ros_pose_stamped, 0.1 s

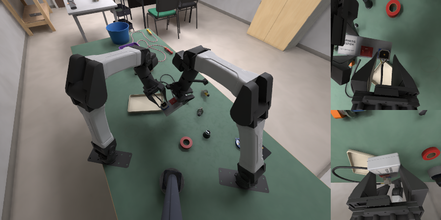R 370 4 921, -15 30 -94, -73 -68 -10, 59. L 310 91 943, -17 -45 -88, -61 74 -26, 41. Camera -87 12 1436, 59 10 -81, 16 -99 0
right_pose: {position: {x: 0.3702, y: 0.0037, z: 0.9206}, orientation: {x: -0.906, y: 0.386, z: 0.131, w: 0.113}}
right_gripper: {position: 0.0595}
left_pose: {position: {x: 0.3098, y: 0.0915, z: 0.9426}, orientation: {x: 0.301, y: -0.921, z: 0.194, w: 0.156}}
left_gripper: {position: 0.0413}

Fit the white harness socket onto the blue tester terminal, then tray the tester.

right_pose: {position: {x: 0.3702, y: 0.0037, z: 0.9207}, orientation: {x: -0.906, y: 0.386, z: 0.131, w: 0.113}}
right_gripper: {position: 0.0495}
left_pose: {position: {x: 0.3095, y: 0.1088, z: 0.9591}, orientation: {x: 0.304, y: -0.915, z: 0.229, w: 0.134}}
